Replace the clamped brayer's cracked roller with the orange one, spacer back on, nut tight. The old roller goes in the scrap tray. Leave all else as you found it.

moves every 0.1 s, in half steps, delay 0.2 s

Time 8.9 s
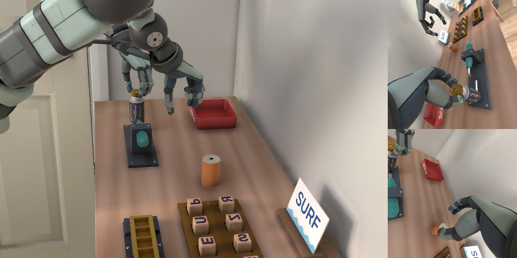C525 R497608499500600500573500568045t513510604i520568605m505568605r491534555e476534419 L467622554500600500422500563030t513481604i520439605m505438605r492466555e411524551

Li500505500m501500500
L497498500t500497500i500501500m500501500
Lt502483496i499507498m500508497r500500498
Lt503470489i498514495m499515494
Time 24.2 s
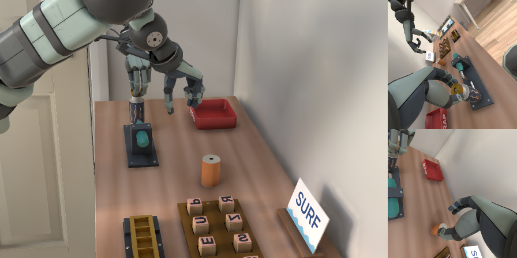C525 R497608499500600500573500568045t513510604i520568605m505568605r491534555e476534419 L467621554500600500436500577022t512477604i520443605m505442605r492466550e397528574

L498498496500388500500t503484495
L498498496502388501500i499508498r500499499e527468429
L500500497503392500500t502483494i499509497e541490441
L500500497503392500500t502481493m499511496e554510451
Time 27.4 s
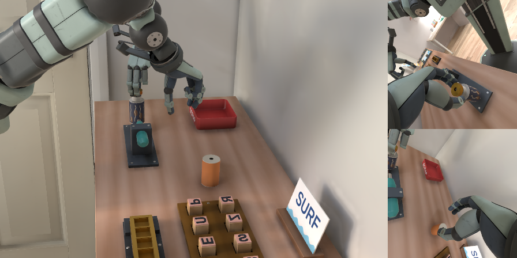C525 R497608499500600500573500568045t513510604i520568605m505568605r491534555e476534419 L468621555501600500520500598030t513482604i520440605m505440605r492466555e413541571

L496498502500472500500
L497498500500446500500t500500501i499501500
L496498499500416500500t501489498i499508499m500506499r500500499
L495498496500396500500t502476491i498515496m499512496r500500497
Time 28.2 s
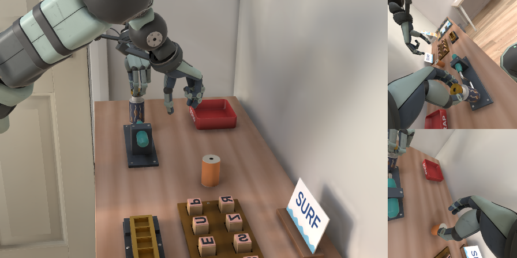C525 R497608499500600500573500568045t513510604i520568605m505568605r491534555e476534419 L467621554500600500448500585022t512476604i520442605m505440604r492466553e400530575

L501498498500388500500t504472487i497517494m499514495r500500498
L501498498500388500500t504475489i497515495m499513495r500500498
L503498500503390500500t503478491i497513496m500511496r500500498e539484434
L502498501503392500500t502481493i498512497m500509497r500500498e551508454
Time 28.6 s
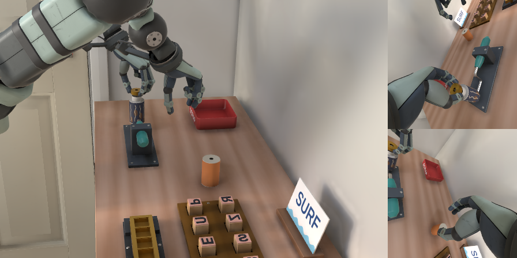C525 R497608499500600500573500568045t513510604i520568605m505568605r491534555e476534419 L467621554499600500400500509021t513475603i520443605m505440604r492466551e396520564

L500498503500392500500t502482494i498511497r500499498e564516439
L500498503500386500500t502482494m500508498
L500498503501386498500t502482494
L500498503501394498500t501488496i499507498m500505498
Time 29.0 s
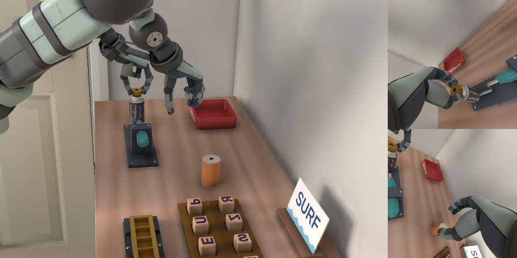C525 R497608499500600500573500568045t513510604i520568605m505568605r491534555e476534419 L468621553499600500424499435022t513477604i520443605m505441604r492466548e409522550

L499498502501416498500t500497500i500501500m500501500
L497498503500444500500t501500500i500499500m500500499
L497498503500472500500t501500500m500499500
L496498502500498500500t501500500i500499500
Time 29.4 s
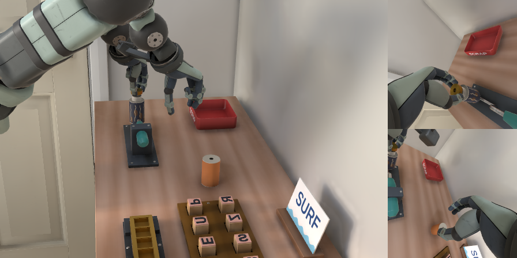C525 R497608499500600500573500568045t513510604i520568605m505568605r491534555e476533419 L468621554500600500479500402023t512477604i520442605m505440604r492465548e417527539

L497498500500526500500t501500500i500498500m500499500
L497498500500552500500t501503500i500496500m500496500
L494498501498582499500t500509500i500493500m500493501r500501503
L494500501498602499500i500495500r500501505e448470576
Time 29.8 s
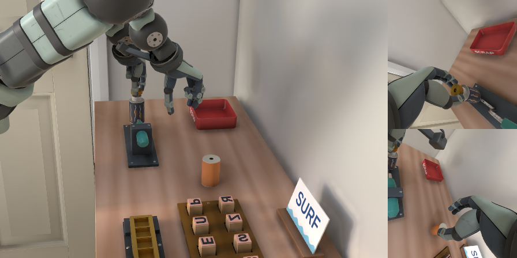C525 R497608499500600500573500568045t513510604i520568605m505568605r491534555e476533419 L468621554499600500478500402027t513479604i520440605m505439604r492465548e416526540

L493500499498608499500t499505500
L494500501500606500500m501500500r500500504
L496500502500608500500m500501500r500500503e438492576
L496500502498612499500m500502500e448494550
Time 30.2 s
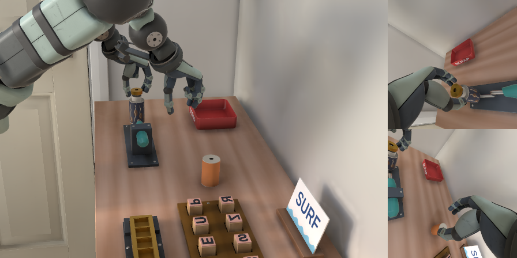C525 R497608499500600500573500568045t513510604i520568605m505568605r491534555e476533419 L468621553500600500424500435041t513487604i520435605m505433605r492466552e407521553

L497496500498612499500
L496496502498612499500
L496500505500614500500
L498500506501614498500
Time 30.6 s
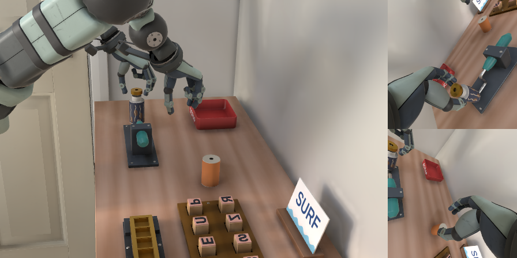C525 R497608499500600500573500568045t513510604i520568605m505568605r491534555e476534419 L467621553500600500402500520040t513487604i520435605m505434605r492466555e394523571

L499498502498614499500r500500501
L497498500498614499500t500498500i500502500m500502500
L497498500500612500500t500494500i500505500m500505500
L499500502500606500500t500495500m500505500
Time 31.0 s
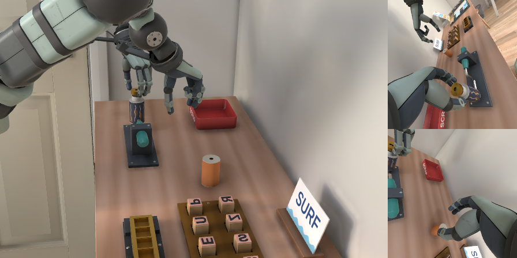C525 R497608499500600500573500568045t513510604i520568605m505568605r491534555e476534419 L467621554500600500450501587040t513487604i520435605m505435605r492466555e401532575

L497500500500584500500t500496500i500505500m500505500
L497500500500556500500t500496500i500505500
L494498501502528501500t500496500i500505500m501500500
Lt500496500i500500499m500499500
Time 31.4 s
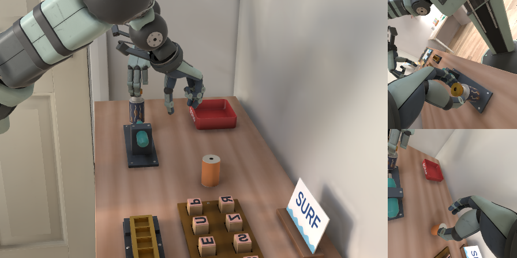C525 R497608499500600500573500568045t513510604i520568605m505568605r491534555e476534419 L468621555500600499517500598030t513482604i520440605m505440606r492466556e412541571

L496498502500500500500t500496499i500503499m500503499
Lt502483495i499510498m499511497r500500498
L499498502500494500500
L497498500500476500500t502482494i498511497m500512496r500500497
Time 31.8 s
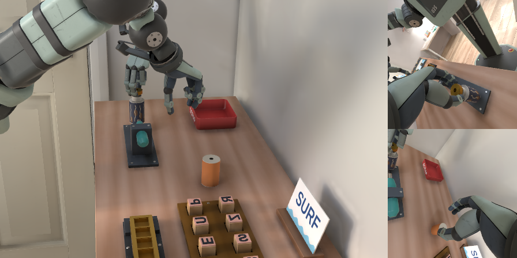C525 R497608499500600500573500568045t513510604i520568605m505568605r491534555e476534419 L467621555500600500525500597025t513478604i520441605m505440605r492466556e413541571

L497498500501452498500t502480493i498512496m500513495
L497498500501422498500t501478492i498513496m500513495r500500498
L498498499500398500500t501475490i498515495m500516494r500500498
L498498499500388500500t502474490r500500498
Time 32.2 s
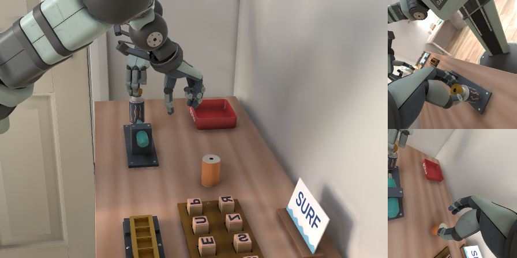C525 R497608499500600500573500568045t513510604i520568605m505568605r491534555e476534419 L467621554500600500508500600022t514477604i520443605m505441605r492466553e410538572

L498498499500386500500t501475490m499515494r500500498e441458508
L498498499501388498500t501479492i498512496m499513495r500500498
L500498500501388498500t500482494i498509497m499511496r500500498
L500500500500388500500t500485496i499508498m500510497r500499498
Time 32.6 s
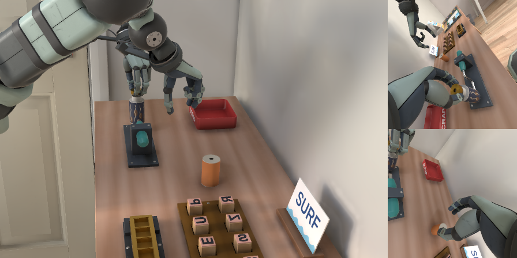C525 R497608499500600500573500568045t513510604i520568605m505568605r491534555e476534419 L467621554500600500435500576021t513477604i520444605m506442605r492466550e397529575

L500500500502388501500t500487496i499507498m500509497
L500500500502392501500t500488496e536480434
L499500502500392500500t500489497i498506499m500508498r499499499e547506456
L499500502500390500500t500488497e561516444
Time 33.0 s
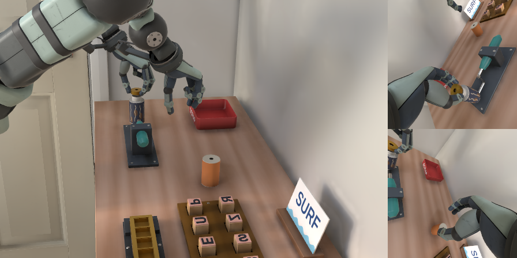C525 R497608499500600500573500568045t513510604i520568605m505568605r491534555e476534419 L467621553499600500400499493022t513477604i521444605m505442605r492465548e398520562

L499498502500388500500t501482495i498509498m500511496
L499498502503386500500t501481494
L497498503503390500500t501486496i499507498m500508497
L497498503501412498500t500496499i500502499m500503499
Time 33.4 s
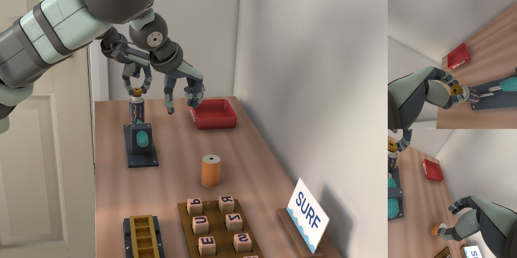C525 R497608499500600500573500568045t513510604i520568605m505568605r491534555e476534419 L468621553500600500437499423022t513478604i520444605m505442605r491464547e411523546

L496498502498440499500t500501500i500499500m499500500
L496498502500468500500m500499500
L496498502500492500500t500501500i500499500
L496500499500520500500t500501500m500499500
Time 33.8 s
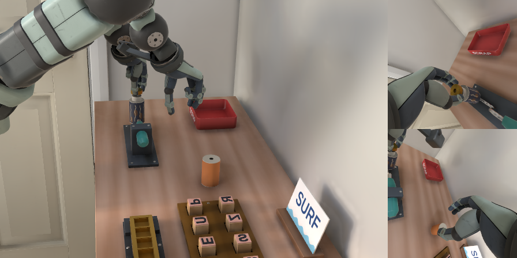C525 R497608499500600500573500568045t513510604i520568605m505568605r491534555e476533419 L468621554500600500489500401025t512479604i520443605m505440606r491464547e418528538

L496500499500544500500t500503500i499497500m500497500
L496498502500572500500t500507500i499492500m500493500r500501502
L496498502498592499500i499492500r500501504e454470566
L494498501498600499500i500495500m500497499r500501504
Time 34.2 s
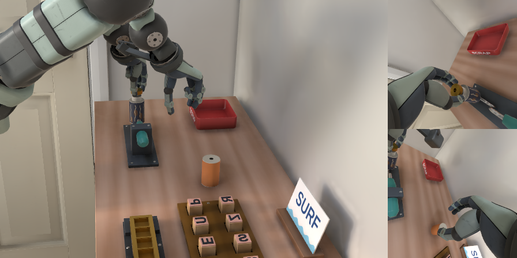C525 R497608499500600500573500568045t513510604i520568605m505568605r491534555e476533419 L468621553499600500469500405030t512481604i520440605m505438606r491464547e414524542

L494500501498604499500i500499500r500501505
L494500501500602500500m500501500r500501504
L494498501500602500500r500500503
L496500502500604500500
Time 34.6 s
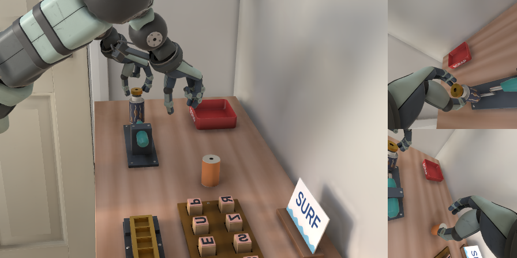C525 R497608499500600500573500568045t513510604i520568605m505568605r491534555e476533419 L467621554500600500412500452040t512486604i520434605m505434605r491466553e401521562

L497500503498604499500e452546590
L497498503498604499500r500500501
L497498503498604499500t500499500i500502500m500502500
L499498502501606498500t500495500i500505500m500505500
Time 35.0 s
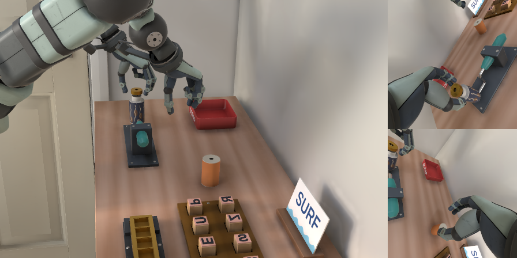C525 R497608499500600500573500568045t513510604i520568605m505568605r491534555e476534419 L467621554499600500401499516040t512487604i520434605m505434605r491466555e392527577

L497498500501602498500i500505500m500505500
L497500500500582500500t500496500i500505500m500505500
L497500500500558500500t500496500i500505500m500506500
L496500499500532500500i500505500m500500499
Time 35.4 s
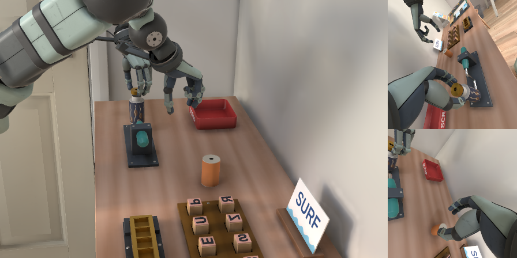C525 R497608499500600500573500568045t513510604i520568605m505568605r491534555e476534419 L467621555500600500446500584032t512483604i520439605m505439606r491466555e397534581

L496498499500508500500t500496500i500501499m500499499
L494500501499480502500t500498500i500503499m500503499
L494498501500454500500t502484495i499510497m500511497r500500498
L496498499500428500500t503471488i498517495m499518494
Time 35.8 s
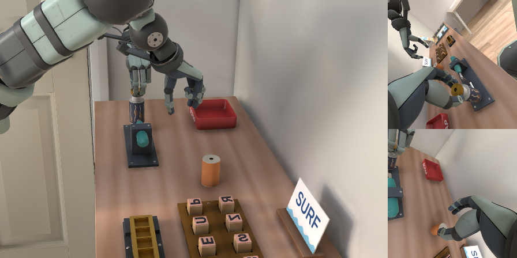C525 R497608499500600500573500568045t513510604i520568605m505568605r491534555e476534419 L467621554500600500463500593027t512480604i520441605m505440605r491466556e398535580

L498498499500408500500t505465483i498520493m499521491r500500497e461482509
L498498499500396500500t504467484
L498498499502396501500r500500498
L498498499502398501500t503472488i497516495m500517493r500500498
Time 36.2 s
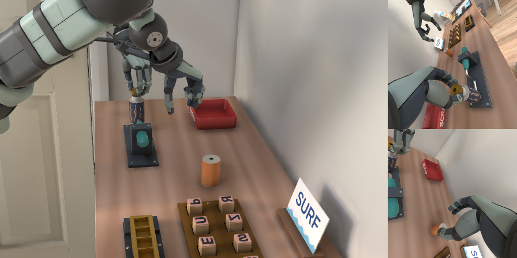C525 R497608499500600500573500568045t513510604i520568605m505568605r491534555e476534419 L467621554500600500418500557021t513476604i520444605m505442605r491466553e391531581

L498498499502398501500t502477491i497513496m500515495r500500498
L498498499500398500500t501482494i498510497m499512496r500500498
L498498499501398498500t501487496i499508498m499510497r500499498
L500498500503396500500t500490498i499506499m499508498r500499498
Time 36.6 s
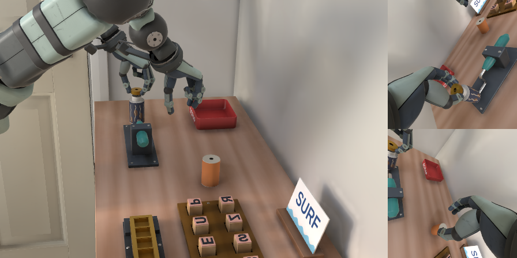C525 R497608499500600500573500568045t513510604i520568605m505568605r491534555e476534419 L467621554499600500401499485022t513477604i520444605m506442605r491466551e398523567

L500498500500396500500t500492498i499505499m500507498r500499498e569510401
L500498500500394500500t500492498
L499498502500400500500t500492498i499504499m500506498r500499499
L497498500501418498500t501489497i499505499m500507498r500499499
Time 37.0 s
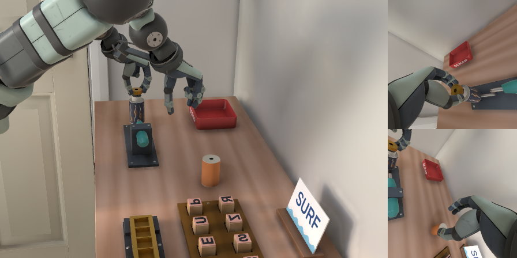C525 R497608499500600500573500568045t513510604i520568605m505568605r491534555e476534419 L468621554500600500439500421023t513479604i520444605m505442605r491465548e411523546

L497498500501440498500t501484496i499507498m499509497
L497496500500466500500t501482495i499508498m499510497
L497494500t501481494i499509497m499511496
Lt501482495m500511496
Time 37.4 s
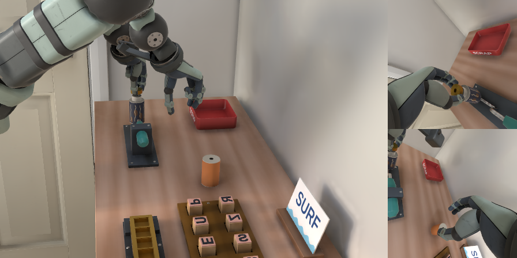C525 R497608499500600500573500568045t513510604i520568605m505568605r491534555e476533419 L468621554500600501490501401023t513478604i520444605m505442606r491464547e418528538

Lt501484495i499508498
hold
Lt501485495m500510496
L497494500t501486496i499507498
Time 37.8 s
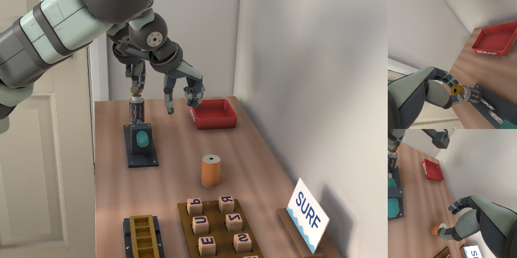C525 R497608499500600500573500568045t513510604i520568605m505568605r491534555e476533419 L468620554500600500492500400022t513478604i520444605m505442606r491464547e418528538

L497478500m500509496
R495498503t500502500i500498500m500499500 L496462505498502499500m500509497
R484498523500496500500t500505500i500496500m500495500 L492456519498512499500
R469498550500492500500 L485462537500522500500
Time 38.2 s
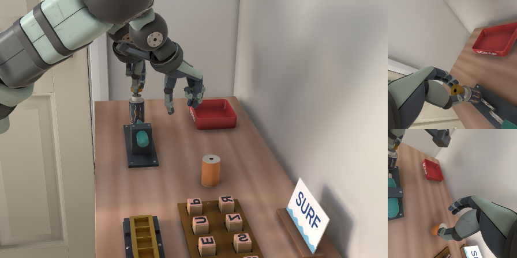C525 R497608499500600500573500568045t513510604i520568605m505568605r491534555e476533419 L468617554499600500491500400023t513479604i520444605m506443605r491464547e416526538

R459498575498490499500t500504500i500498500m500499500 L480480556500530500500i499506499
R450500591498488499500t500501500m500500501 L478498565500534500500
R448500597500488500500t500503500i500498500m500498500 L476508563500536500500
R448500594502488501500t501509499i500495500m500495499r500500498 L477508562500538500500e457496571
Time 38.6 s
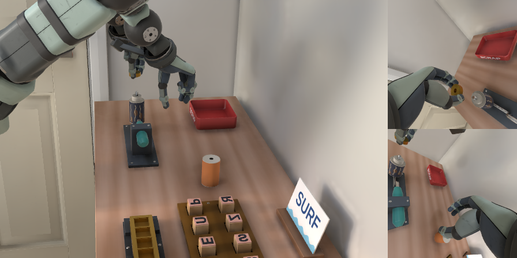C525 R491608511500600500569500573037t513515604i520564605m505565605r491534555e476528435 L465611563500600500474500404023t513479604i520444605m506442605r491464547e407520547

R448498592501488498500t500499500i500499500m500499500r501500500 L477506562500538500500
R446498593501486498500i500501500r500500501e486502592 L477508562501538498500
R445498595500486500500r500500501 L476508563500536497500
R448502592500486500500t500498500 L477508562498536499500
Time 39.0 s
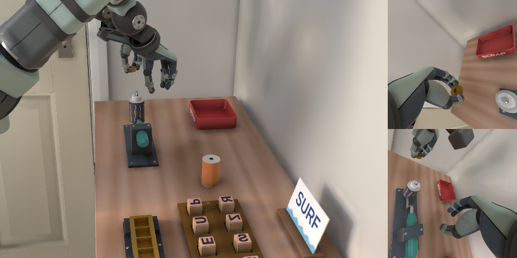C525 R481608529500600500563500578029t513520604i520561605m505562605r491534554e473526450 L462613575499600500451500413023t513479604i520444605m506442605r491464547e400519559

R455516582501488498500 L478506557500536500500
R464532566503490500500 L481506552502532501500
R477540538 L485504540500524500500
R493536512 L491502524500518500500
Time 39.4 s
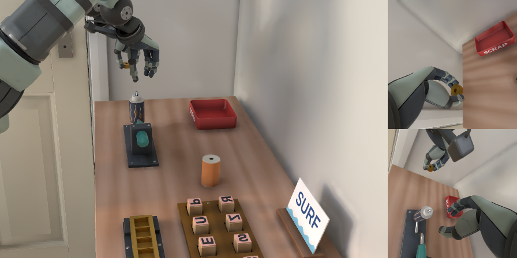C525 R469611551500600499554500584036t513515604i520563605m505563605r491534555e468529472 L457615590500600500427500432023t513479604i520444605m506442605r491464547e384522576

R500520497500500500500 L495498509
hold
hold
L500498497
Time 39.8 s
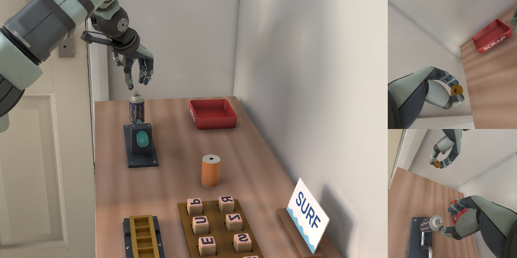C525 R467617554500600500553500585036t513515604i520563605m505563605r491534555e468532476 L455616595500600500420500440023t513479604i520444605m506442605r491464547e380524580

hold
R498500499
L501498496
L502498494
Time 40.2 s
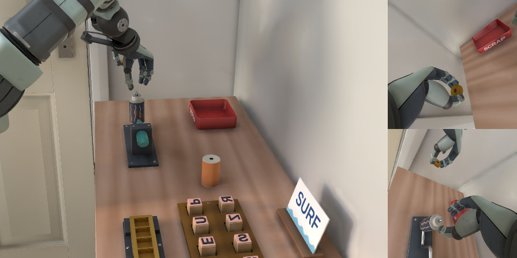C525 R467617554500600500553500585036t513515604i520563605m505563605r491534555e468532476 L455616595500600500420500439023t513479604i520444605m506442605r491464547e380524580

L502498494
hold
R500498497
hold
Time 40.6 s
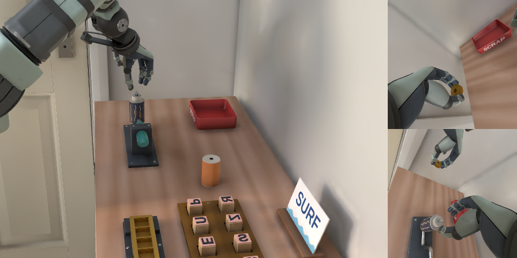C525 R467617554500600500553500585036t513515604i520563605m505563605r491534555e468532476 L456616595500600500420500439023t513479604i520444605m506442605r491464547e381524579

R500506497
R497524497t500505500i500498500m500497500
R494538498t500501500i500499500m500499500
R494538498t500502500m500499500
R497526497t500506499i500497500m500497499r500500499
